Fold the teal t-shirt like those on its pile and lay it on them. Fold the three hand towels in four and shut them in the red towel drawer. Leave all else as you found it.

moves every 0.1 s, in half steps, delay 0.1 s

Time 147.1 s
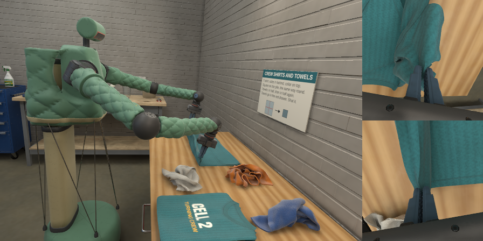C514 R537632556471596496595529514003e464561469 L523609680476597497404476486007e436552757

R475498498501500494500 L451494496499500494500
L475496498
L494498499500500500500
L500500500
hold
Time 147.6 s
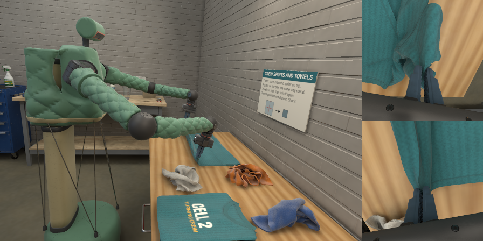C514 R534632555474597496596526514003e461561465 L515608679480598497403479486007e430553763

hold
R496494501
R496494501
hold
R498496500
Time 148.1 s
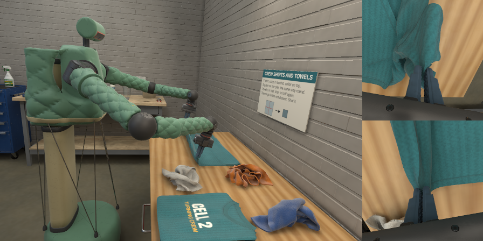C514 R533632555475597496596526514003e461561465 L515608679479598497403479486007e430553763

hold
hold
R506496501501500504500 L517500503499500504500
R512496502499500506500 L537504504499500506500
R517500503499500508500 L549508504499500508500e544502457
R515502504499500508500 L548510507499500508500e544498457
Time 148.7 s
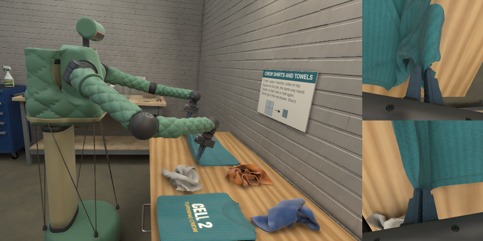C514 R535631555471596496595529514003e462561467 L521609679476597497404476486007e433553760

R515500504499500508500 L543508505497500509500
R513498504497500509500 L541508506497500509500
R511498502497500509500 L537512504499500508500
R511498504499500506500 L535514504499500508500
R512500502499500506500 L535516504499500508500
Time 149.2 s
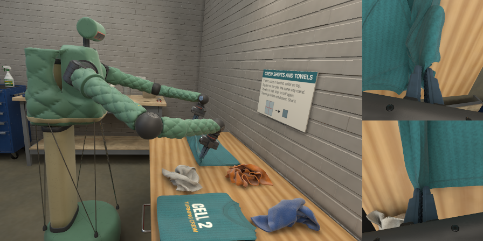C514 R539633556464593495592537513003e466562473 L532613680468595495406467487007e441553752

R512502502499500508500 L533516503499500508500
R511502502497500509500 L529516503499500508500
R509502503499500506500 L527518504499500508500
R509504503499500504500 L525522504499500506500
R507506503499500504500 L525524502499500506500
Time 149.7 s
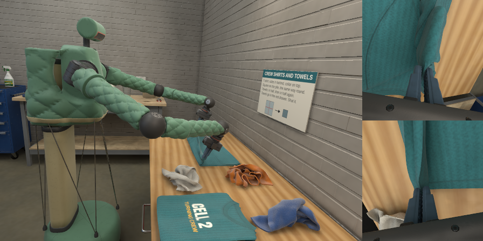C514 R543634556458591494590542513003e469563478 L541618681460591494410459487007e448555742

R507506503499500506500 L523526502499500506500
R507506503499500506500 L522528500499500506500
R507508503499500506500 L520530501499500506500
R507510503499498504500 L519530503499500506500
R505510503499500504500 L516532501499500506500
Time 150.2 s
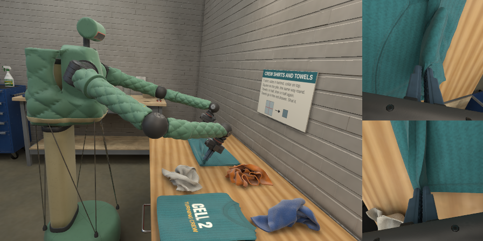C514 R546637557453588494587547513003e472564483 L548627681454588493412453487007e454558732

R502508502499500506500 L512532502501500506500
R500504500 L506520499501500504500
hold
R498496502 L496496503
hold
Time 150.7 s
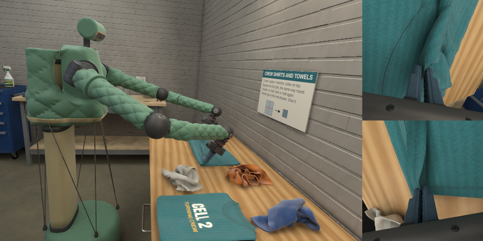C514 R547639557450587493586550513003e473565486 L551632681450586493414450487007e457560724

hold
hold
hold
R498496500500500500514 L500498500500500500513
R500496502500500500532 L502498502500500500533
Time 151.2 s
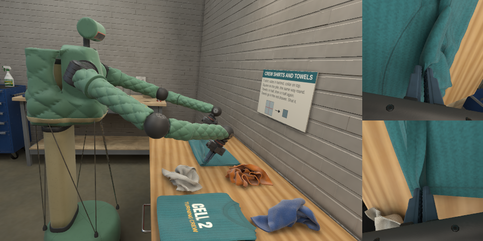C514 R547639557451587493586550513003e473565486 L551632681451587493414450487007e457560724

R500494502 L502496502
R500494502 L503496504
R502492502 L502494502
R505490503 L502492502
R505486503 L504488501
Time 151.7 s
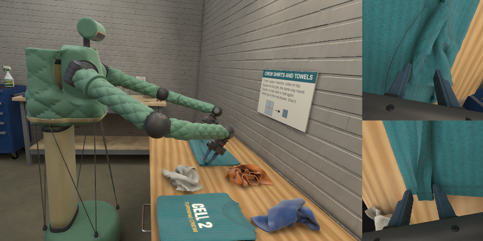C514 R548638557450587493586550513035e473565487 L552632682450587493414450487040e458560722

R505484503 L505484503500500498500e521486466
R509478503499500494500 L507480503501500494500e520488473
R511472502500500490500 L511474504500500490500e513488480
R512462502502500488500 L511468504500500488500
R513456504502500488500 L513460506502500488500
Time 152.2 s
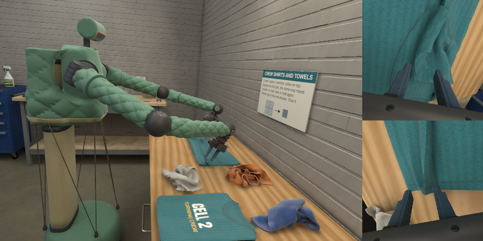C514 R550634557454589493588546513035e474563486 L555628682455589493412454487040e459557723

R513452504502500488500 L513458506502500488500
R513450504502500488500 L513454506502500488500
R511448502502500488500 L509452509502500488500
R507450503500500490500 L505456507500500490500
R503452504500500488500 L500458510500500488500
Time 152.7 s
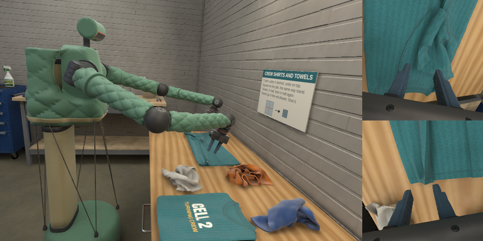C514 R554622558465593495592536514035e474557482 L558617684465593495408464487040e458551728

R501454508502500488500 L494456513502500486500
R498456512502500488500 L485458523502500488500e490482524
R497456519502500486500 L480458527502500488500
R496456523502500486500 L475458536502498486500
R494456525502500488500 L468458542500500486500
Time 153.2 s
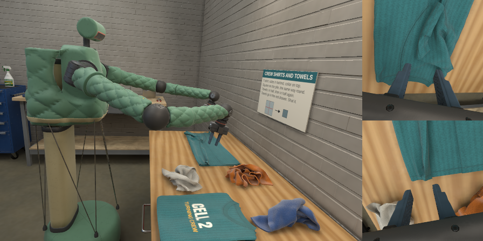C514 R555611561476597496596524514035e473553478 L556606688476597497404476486040e452546739

R493456532502500488500 L461456549500500488500
R492456536502500486500 L456456552502500488500
R488456538502500486500 L450456557502500488500
R486454541502500486500 L443456564502500488500e445486561
R485456543502500488500 L439456564500500488500e439484562
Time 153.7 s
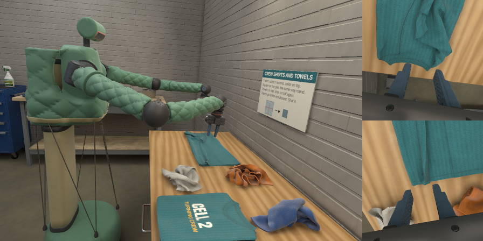C514 R553600569488599498598512514035e473549477 L546596702488599499402488486040e439542757

R483456547504500487500 L434454569502500486500e433484563
R481456548504500487500 L431456572502500488500e427484562
R481458544502500488500 L430458570502500488500
R486472529501500492500 L454470544
L482488513
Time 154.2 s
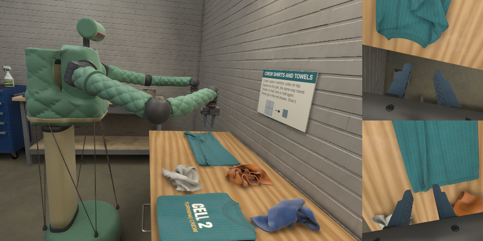C514 R549590581500600500599500515035e475547478 L529585720501600500401501485040e417537777

L499498496
hold
hold
hold
R494494499
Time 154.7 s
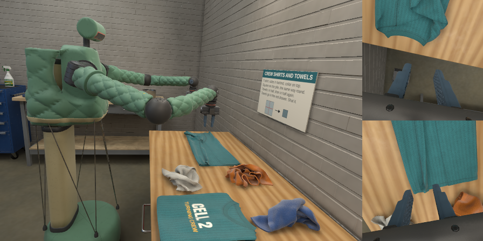C514 R549590582500600500599500515035e475546479 L528585720500600500401500486040e415536778

L496494499
hold
hold
hold
hold
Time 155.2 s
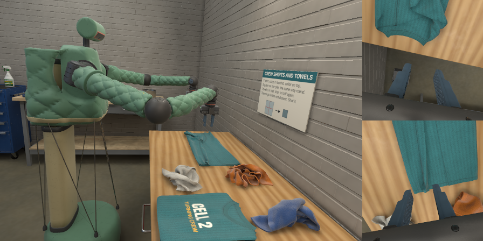C514 R549589582500600500599500515035e475546478 L528585720500600500401500486040e415536779

R497504545500500500505 L498508502494500499496
R496510592500500500503 L501522508489500498491
R497514620 L505532515488500498500
R500514613 L506530515486500498493
R497516610 L506528511486500498500
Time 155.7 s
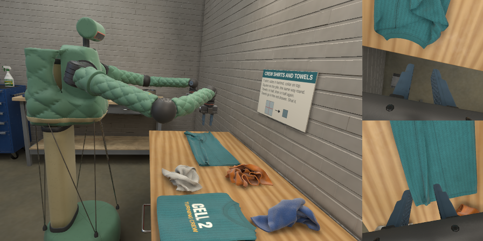C514 R549592600500600500599500514038e481548490 L529590722501600493401500486026e413539779

R496516602502500498504 L503526508487500496496
R496518600 L503528508487500496500
R497518594500500500505 L504526510488500498495
R498518591500500500500 L506526511488500498500
R498520591 L506528511488500498496
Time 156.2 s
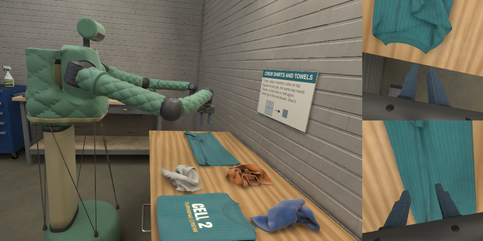C514 R548597627500600500599500515043e488551513 L531598725503598481401500486017e410544780

R498522587 L506528511488500498500
R497522583502500500504 L504528510487500496496
R498520575 L504526510485500496500
R498522573 L504528510486500498500
R497522571500500498500 L506528509488500498500e512518488
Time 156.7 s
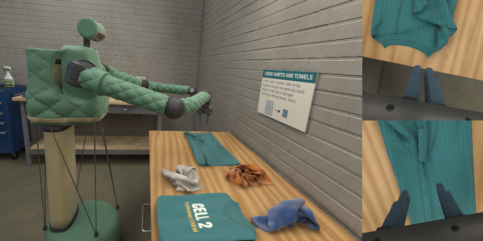C514 R548604649499600500599501514047e491553534 L533606729505595469401500486009e407549781

R499524569500500498503 L506528511488500498491e510518488
R498524563 L506526513488498498500
R497524557 L504524510488500498500
R498524553 L503514504
R498524549502500500503 L500502498498500498500
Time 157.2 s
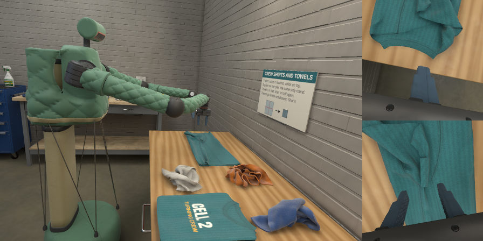C514 R548611667500600500599500514050e491555551 L534614732506591458401500486000e406553780

R497526545
R498526539
R498526537 L498496498
R499528533500500498504
R499528529
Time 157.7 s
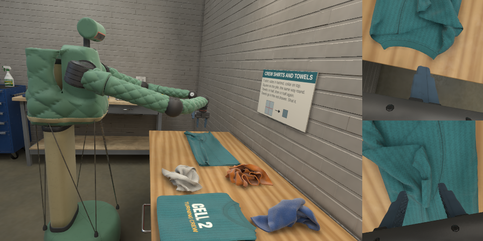C514 R548619678500600500599500514057e489558564 L534615732506591458401500486000e406553780

R498528525
R497528517
R496530513502500500503
R497528509
R499528504
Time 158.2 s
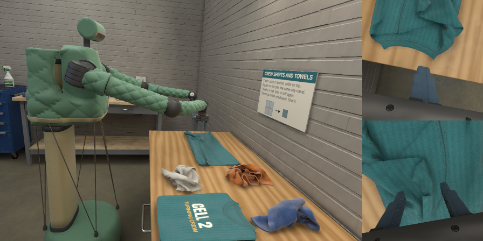C514 R548628684500600500599500514060e487560572 L535615732506591458401500486000e406553780

R500530500
R498532498
R498534498
R498536498
R498538498e480526540
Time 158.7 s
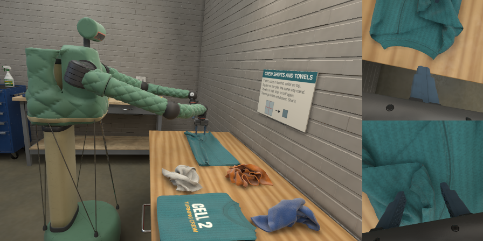C514 R549637685500600500599500514060e485564574 L534615732506591458401500486000e406553780

R498534498
R497520496
R497504496
hold
hold
hold
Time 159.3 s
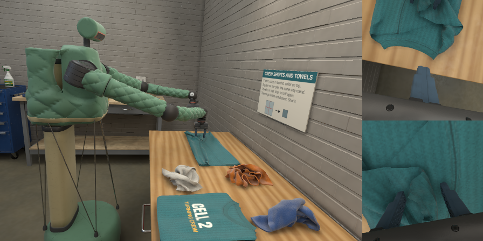C514 R548643685500600500599500514060e483568576 L534615732506591458401500486000e406553780

hold
R500498498 L500496498
R499500496 L501496496
hold
R499498496
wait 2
R498498498500500498490
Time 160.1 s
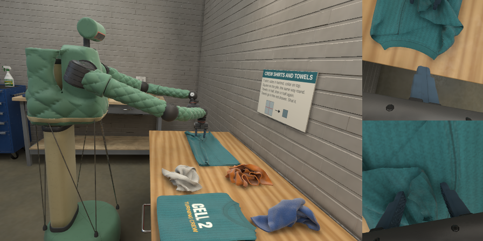C514 R549643684500600500599500514060e483568576 L535615732506591458401500486000e406554780

R498498498500500498490
R498498498500500500490 L498496498
R499498496500500500490
hold
hold
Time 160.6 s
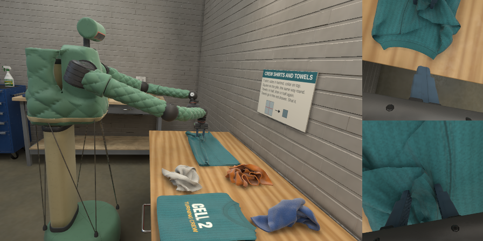C514 R549643684500600500599500514041e483568576 L535615732506591458401500486000e406554780

R498498498
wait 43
R498498498500500500490
R498498498500500500490
R498498498500500500490
R498498498500500498490
R500498498500500498490
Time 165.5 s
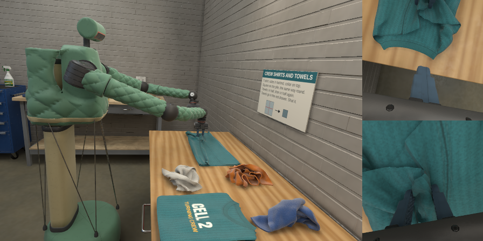C514 R549643684500600500599500514031e483568577 L535615732506591458401500486000e406554780

hold
R498498498502500500497
hold
R497498496
hold
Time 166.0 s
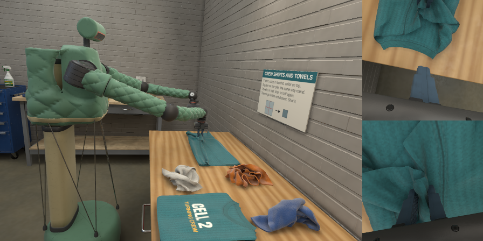C514 R549643684500600500599500514018e483568576 L535615732506591458401500486000e406554780

R498498498500500500491
R498498498500500500491
R498498498500500500495
R499498496500500500495
hold
